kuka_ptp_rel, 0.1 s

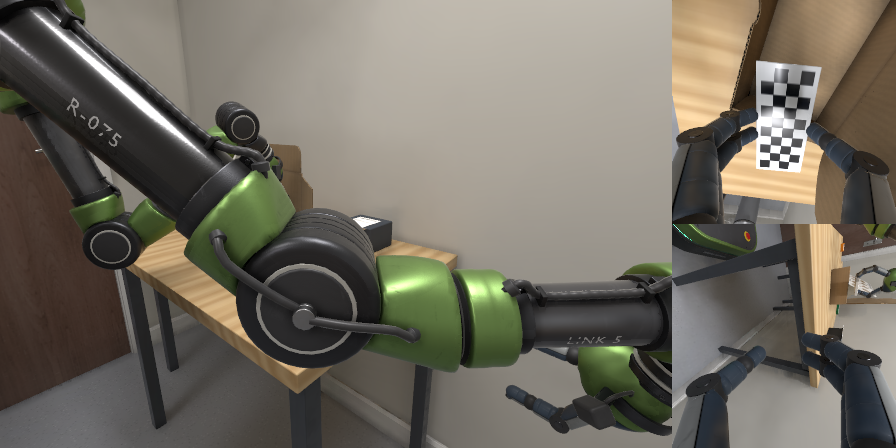R joints 39 40 54 17 -108 -128, 552 -447 26, -3 88 -47, -1 47 88, 39, tips 0 -29 145, 12 28 147, -12 27 146. L joints -21 10 129 -25 -105 -154, 481 113 119, 0 -1 -100, 94 33 0, 52, tips 0 33 144, 12 -36 146, -12 -36 146. Torso joints 491. Base. Camera 164 -599 325, 57 78 -28, 81 -59 0

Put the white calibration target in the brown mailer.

R: GRIP(39.3)
L: PTP_REL {A1 3.27, A2 -0.55, A3 0.27, A4 2.53, A5 1.07, A6 -2.34}
L: GRIP(36.9)
